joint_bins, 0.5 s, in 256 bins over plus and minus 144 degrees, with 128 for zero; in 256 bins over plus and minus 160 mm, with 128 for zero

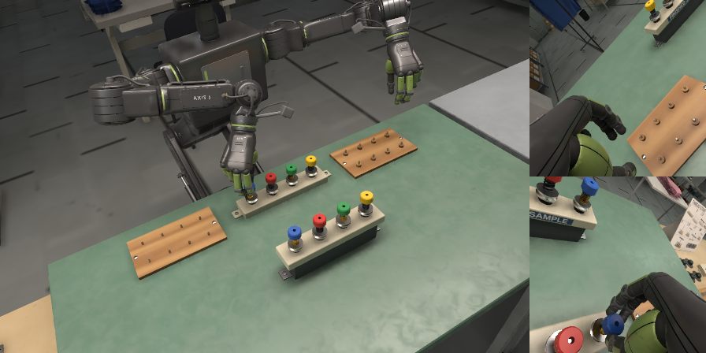R joints 119 31 -108 111 81 -100 124, 468 -164 78, 0 0 -100, 65 -76 0, 17, tips 11 30 124, 25 62 125, 5 62 125, -10 43 56, -22 42 51. L joints 101 68 -75 103 91 -78 15, 489 311 150, 0 0 -100, -93 36 0, 37, tips 16 -21 124, 23 -73 126, 6 -73 125, -10 -40 66, -21 -39 59. Torso joints 275. Base. Camera 1113 -467 743, -65 35 -67, 55 83 -10

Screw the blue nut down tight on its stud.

128 128 128 128 129 127 129 12 116 106 137 132 140 132 129 140 134 128 128 128 128 128 128 128 128 128 128 128 128 128 98 128 128 128 128 128 128 128 128 128 128 128 128 128 128 128 128 128 128 128
